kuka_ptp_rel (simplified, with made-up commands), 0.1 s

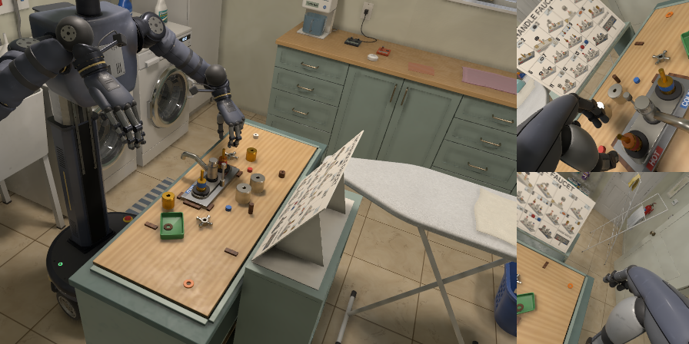R joints 83 57 -44 107 -110 103 -142, 529 -306 1258, 0 0 -100, 100 0 0, 96, tips 15 -12 123, 21 106 124, 4 106 125, -13 107 122, -28 104 102. L joints 35 40 -34 124 38 -91 34, 497 168 1010, 0 1 -100, -96 27 0, 44, tips 15 -17 125, 24 -76 126, 6 -76 126, -10 -40 66, -22 -39 59. Torso joints 762. Base. Camera 1193 -857 1774, -39 72 -58, 83 55 12

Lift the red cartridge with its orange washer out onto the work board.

R: PTP_REL {A1 -0.05, A2 0.05, A3 0.01, A4 -0.04, A5 0.01, A6 -0.06, A7 -0.06}
L: PTP_REL {A1 0.00, A2 -0.32, A3 -0.34, A4 -0.11, A5 -0.41, A6 0.00, A7 0.15}
L: GRIP(43.4)
